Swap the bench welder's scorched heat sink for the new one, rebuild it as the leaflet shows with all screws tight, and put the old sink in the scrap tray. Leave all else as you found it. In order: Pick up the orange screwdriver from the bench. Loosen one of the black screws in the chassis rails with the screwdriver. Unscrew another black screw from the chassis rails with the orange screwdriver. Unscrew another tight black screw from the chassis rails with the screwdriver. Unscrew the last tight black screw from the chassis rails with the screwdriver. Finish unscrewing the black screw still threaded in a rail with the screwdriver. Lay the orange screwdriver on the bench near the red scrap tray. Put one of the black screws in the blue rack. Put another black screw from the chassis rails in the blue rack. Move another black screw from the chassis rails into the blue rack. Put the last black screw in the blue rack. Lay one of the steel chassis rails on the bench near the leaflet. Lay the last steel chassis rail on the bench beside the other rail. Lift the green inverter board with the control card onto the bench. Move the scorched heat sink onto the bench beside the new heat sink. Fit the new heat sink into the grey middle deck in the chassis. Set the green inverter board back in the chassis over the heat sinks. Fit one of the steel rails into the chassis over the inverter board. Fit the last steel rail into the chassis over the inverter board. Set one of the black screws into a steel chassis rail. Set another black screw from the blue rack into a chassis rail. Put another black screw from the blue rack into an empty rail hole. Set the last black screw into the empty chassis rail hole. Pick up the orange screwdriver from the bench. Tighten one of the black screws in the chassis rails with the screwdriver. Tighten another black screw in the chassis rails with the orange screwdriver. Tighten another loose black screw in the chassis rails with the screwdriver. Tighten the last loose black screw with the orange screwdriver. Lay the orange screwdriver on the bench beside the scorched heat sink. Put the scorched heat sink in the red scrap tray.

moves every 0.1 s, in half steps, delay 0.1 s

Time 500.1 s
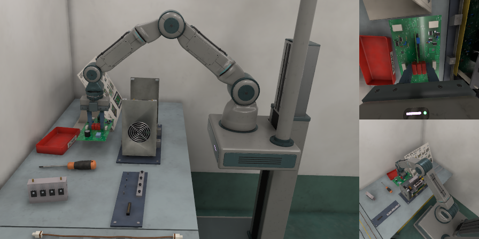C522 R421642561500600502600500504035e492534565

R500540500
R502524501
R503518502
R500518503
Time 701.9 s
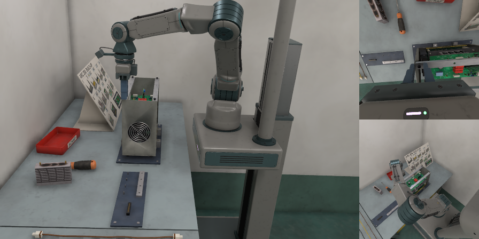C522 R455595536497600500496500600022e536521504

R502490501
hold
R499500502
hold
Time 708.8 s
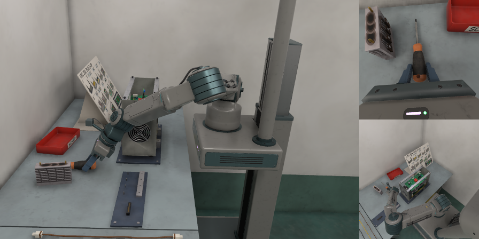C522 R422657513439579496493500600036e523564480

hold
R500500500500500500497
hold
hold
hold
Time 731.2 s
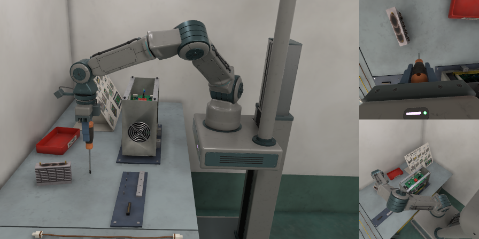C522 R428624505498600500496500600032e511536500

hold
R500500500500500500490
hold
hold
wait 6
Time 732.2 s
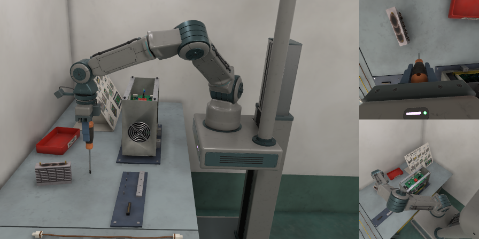C522 R428624505498600500496500600031e511536500

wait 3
R500480503500494500500
R500462503500488500500
R502454504500486500500
R504452505500484500500
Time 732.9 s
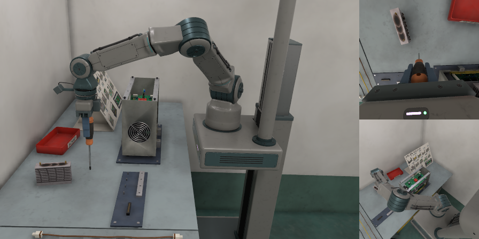C522 R429616505498600500487500599031e512533502

R508446506500476500500
R511440508500468500500
R512438511500464500500e515458533
R511438513500464500500
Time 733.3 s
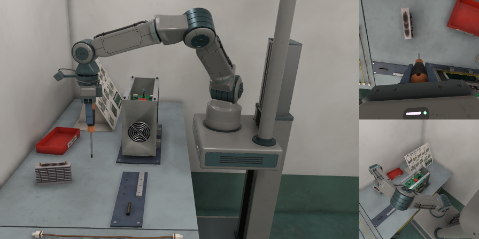C522 R431605507498600499467500594031e516525507

R512440511500464500500
R514440508500464500500
R511438508500464500500
R507436510501464498500
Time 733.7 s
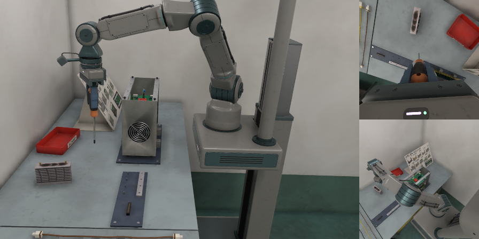C522 R433590509498600499440500580031e520518514

R506436512501462498500
R507436510500462500500
R510436510500464500500
R512438511500464500500
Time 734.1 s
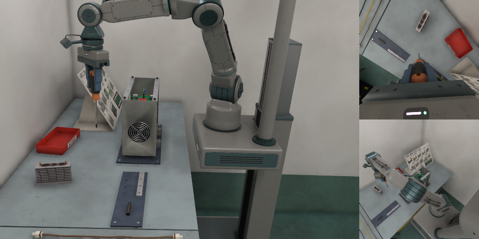C522 R435577511498600499422500563031e522513520

R510440510500464500500
R509440511500464500500e505480534
R513452519500466500500
R522468528498470499500
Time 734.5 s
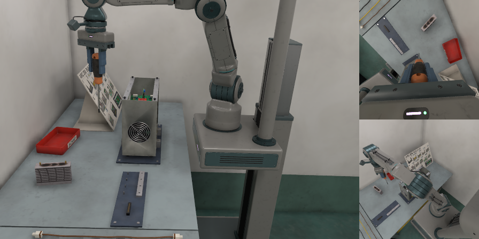C522 R437565514499600498408500539031e524508528

R524472532500472500500
R524472532500470500500
R524472532500470500500
R524472535501470498500
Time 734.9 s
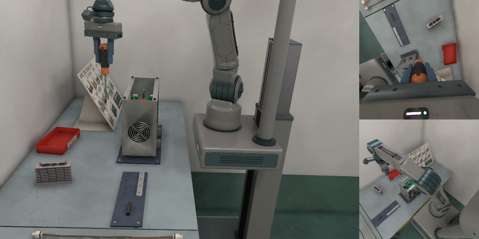C522 R442559521499600497402500518031e529503536

R527474534501470498500
R526478532500472500500
R526488529500476500500
R526498526500480500500
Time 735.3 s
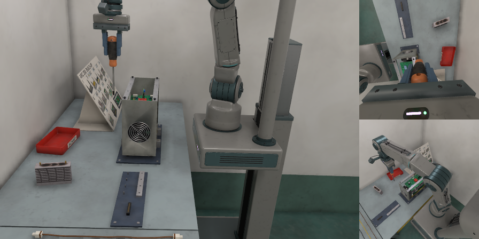C522 R448555529500600498400500497031e534499544

R524502525500482500500
R523500529500482500500
R525498531500482500500
R523500527500484500500
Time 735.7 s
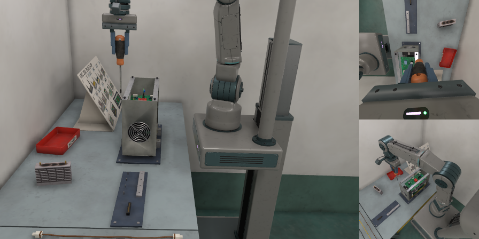C522 R453555535500600498401500483031e539497554

R515504516500490500500
R505508504
R501510498
R500510500
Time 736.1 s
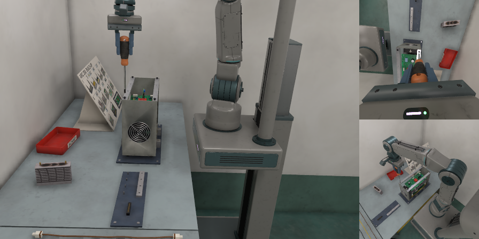C522 R455557536500600498402500479031e541496557

hold
R500502500
hold
hold
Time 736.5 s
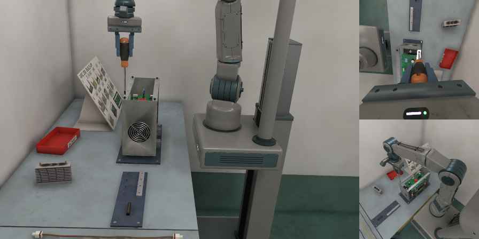C522 R455558536500600498402500479031e541496557

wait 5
R500502500
R498504499
R500506500
R500506500
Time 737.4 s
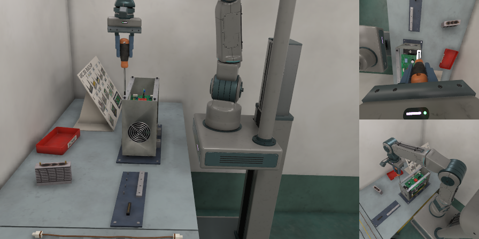C522 R455559536500600498402500479031e541496557

R500506500
R500506500
R500506500
R499504502
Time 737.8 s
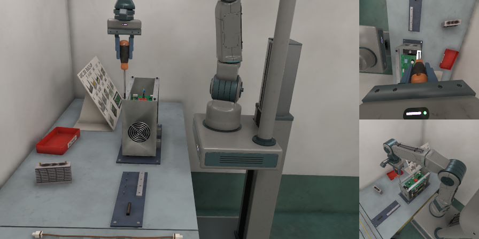C522 R455560536500600497402500479031e540496557

hold
R499502502
hold
hold
R500504500503524500500
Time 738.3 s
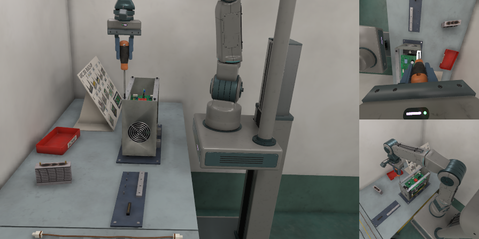C522 R455560536500600497402500479031e540496557

R500504500503548500500e497500500
R499504502503556500500
R500504503500554500500
R500504503500534500500
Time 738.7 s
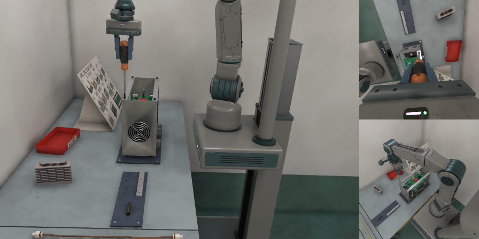C522 R455560536499600497401500516031e540496557

hold
R499504502501502498500
hold
hold
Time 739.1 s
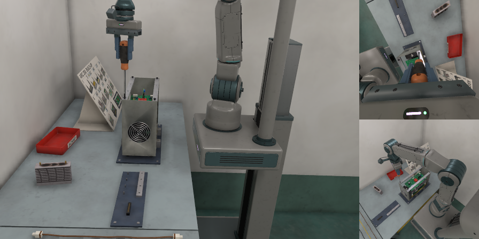C522 R455560536499600497402500521031e540496557

R500504500503526500500
R500504500503550500500
R502504501503558500500
R500504503500554500500
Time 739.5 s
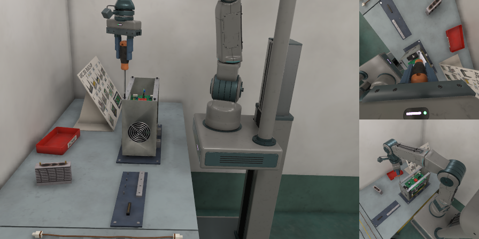C522 R455560536498600498412500548031e541496556

R500504503500534500500
hold
hold
hold
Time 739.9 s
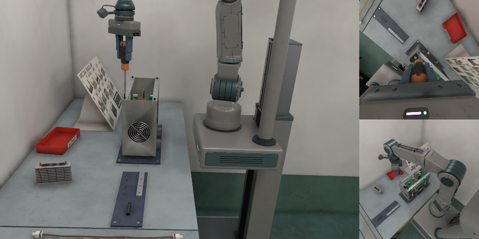C522 R455560536498600498421500561031e541496556

R500502503501524498500
R502500501501550498500e498500499
R500500500501558498500
R500500503501554498500
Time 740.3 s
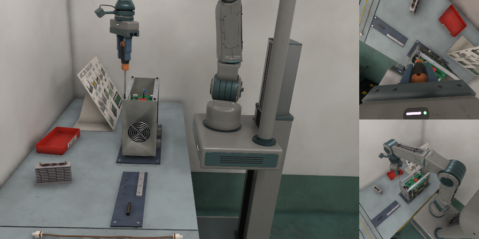C522 R455560536498600498441500581031e541496556

R502500501501534498500
hold
hold
R502500501501524498500
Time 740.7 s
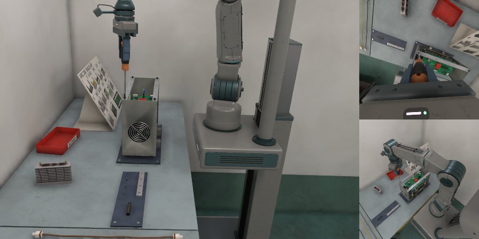C522 R455560536498600498454500589031e541496555

R502500501501548498500
R503500500501556498500e500500497
R503500500501552498500
R502500501500534500500
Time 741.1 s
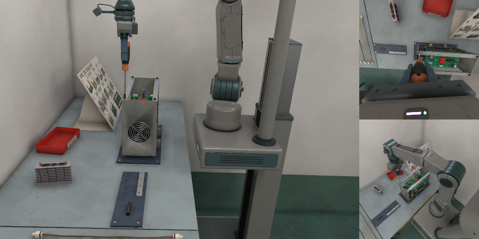C522 R455560536497600500490500600031e541496555

hold
hold
hold
R500500500501534498500
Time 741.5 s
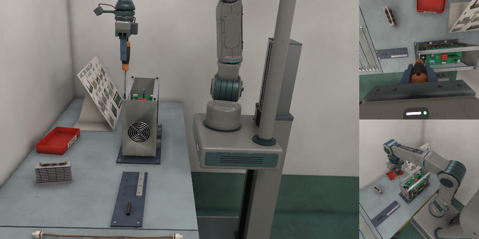C522 R455560536497600500499500600031e541496555

R500502500501570498500
R500502500500582500500e501502486
R502502501500584500500
R500502503498584499500e502504484
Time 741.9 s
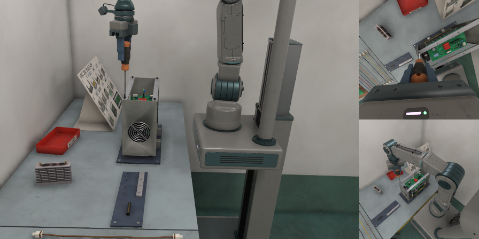C522 R455560536498600501551500586031e541497551

R500502503500584500500
R502502501500584500500
R502502501500582500500e504506464
R502502501503582500500
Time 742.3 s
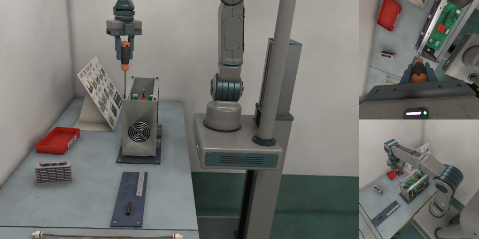C522 R455560536499600501595500532031e542498545

R502502501503584500500e503514448
R502502501503584500500
R502502501501584498500
R503502500501584498500
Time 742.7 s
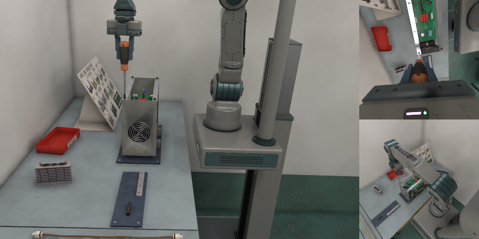C522 R455560536501600501597500477031e543501534

R503504500503578500500
R503502500503548500500
hold
hold
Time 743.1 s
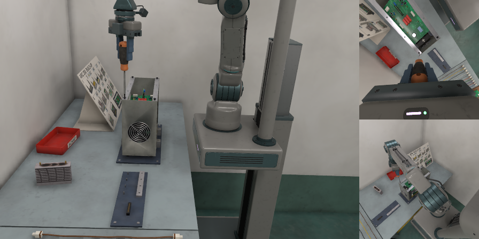C522 R455560536501600502582500443031e543505525

hold
R499498502
R499492502501500498500
R499488502
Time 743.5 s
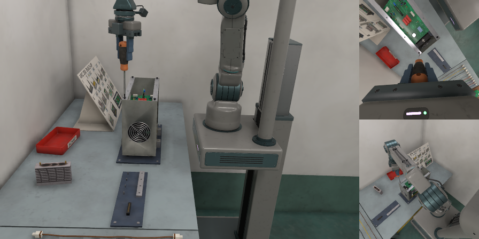C522 R455560536501600502582500443031e542505525

R500488500500494500500
R500492500500460500500
R499496502500426500500
R499498502500412500500e504472570
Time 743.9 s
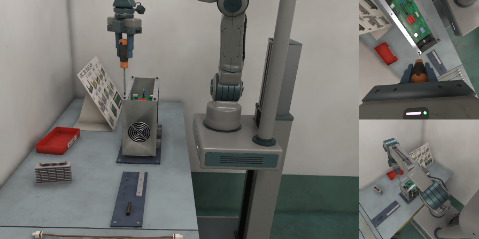C522 R455558536501600502595500469031e543503531

R500500500500410500500
R500498500500410500500
R499498502500410500500
R499498502498410499500
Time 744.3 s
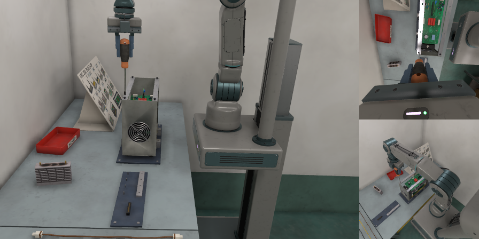C522 R455558536499600502590500544031e542498545

R499500502498408499500
R498498499500408500500
R500498497500410500500
R498498499500410500500e495496524
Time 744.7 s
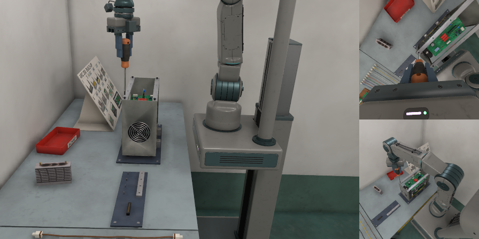C522 R455558536498600501549500587031e541497551

R497500500500410500500
R499500502500408500500
R501500498500408500500
R500500497500410500500
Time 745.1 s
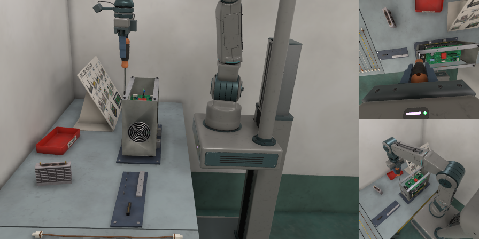C522 R455558536498600500482500598031e541496554

R498500499500410500500
R500500497500408500500e497500510
R501500498500408500500
R502500501500410500500
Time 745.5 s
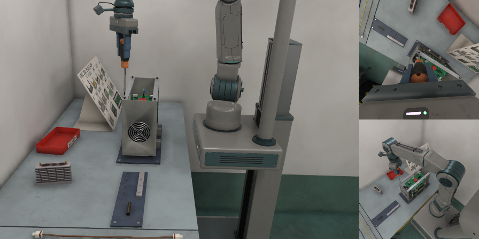C522 R455558536499600498424500565031e540496555

R501500498500408500500
R501500498500408500500
R500498500500410500500
R502498501500410500500
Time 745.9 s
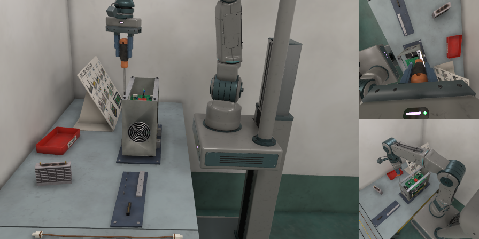C522 R455558536500600498400500501031e540496556

R502500501500408500500e499498512
R502500501500408500500
R502498501500410500500
R503498500500408500500
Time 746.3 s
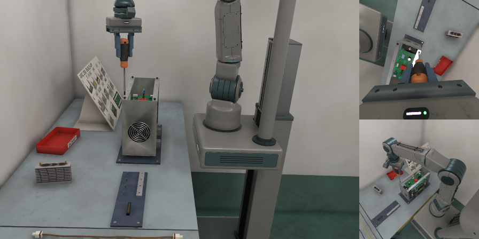C522 R455558536502600499428500431031e540496557

R502498501500414500500
R500498503500448500500
R502500501500482500500
hold
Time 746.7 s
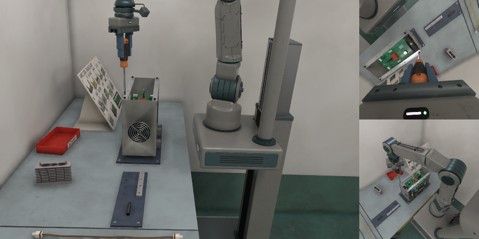C522 R455558536502600499453500412031e540496558

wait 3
R500498500
hold
hold
R498504499
R497508498
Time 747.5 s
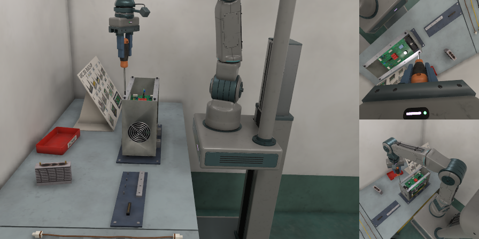C522 R455559536502600499453500412031e540496557

R497510498
R501508498
R503508500
R500506500500502500500
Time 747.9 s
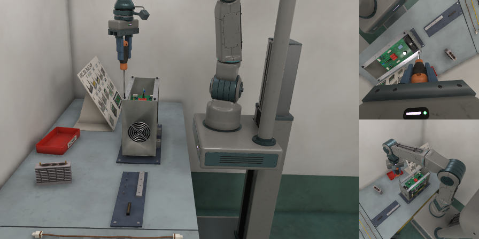C522 R455560536502600499453500412031e540496557

R500504500498514499500
R498502499500528500500
R498504499500536500500
R498504499500542500500
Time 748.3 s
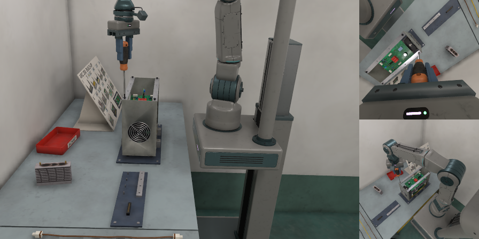C522 R455560536502600499435500424031e540496556

R500504500500560500500
R500504500499582502500
R502502501499592502500e502500504
R499502502500594500500
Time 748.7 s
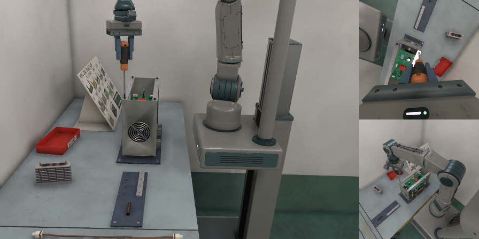C522 R455560536500600498406499465031e541496556

R499502502498594499500e498500496
R499502502500594500500
R499502502500592500500
R499502502500592500500e500502490
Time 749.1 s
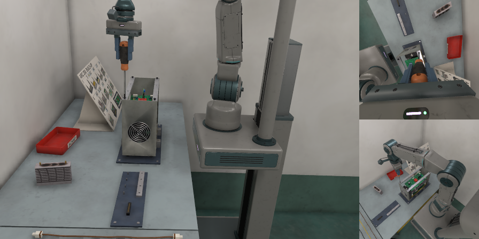C522 R455560536499600497406500534031e541496554

R499502502501594498500
R499502502500594500500e500502490
R500502500500592500500
R499502502500592500500
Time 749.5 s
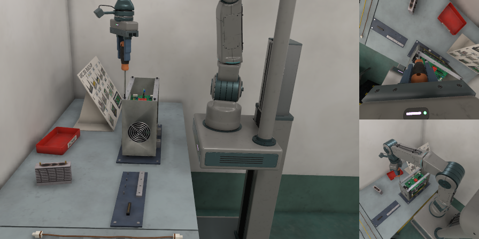C522 R455560536498600499450500587031e541497552

R499502502500592500500e502504477
R500502500500594500500
R500504500500594500500e505506466
R500504500500592500500
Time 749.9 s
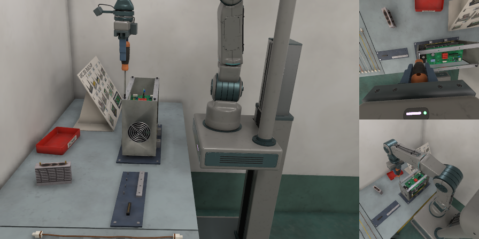C522 R455560536498600500518500598031e542498546

R500504500500592500500
R500502500502592501500
R502502501503592500500
R500502503500594500500e497524436
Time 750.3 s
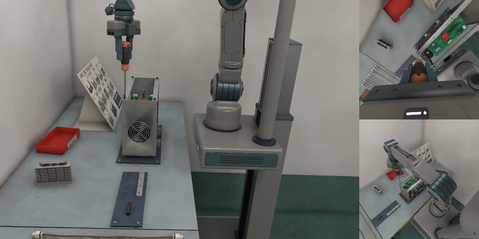C522 R455561536499600501577500564031e542502533

R500502503500594500500
R500502503503592500500
R500502500503592500500
R503504500503592500500
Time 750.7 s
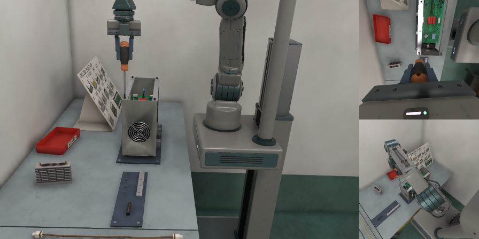C522 R455561536501600501600500499031e541508520

R503504500503592500500
R503502500503586500500
R502502501503554500500
hold
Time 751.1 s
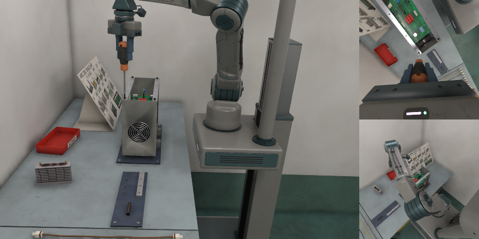C522 R455561536501600501583500444031e538515510

hold
R500502503501500498500
hold
R500498500
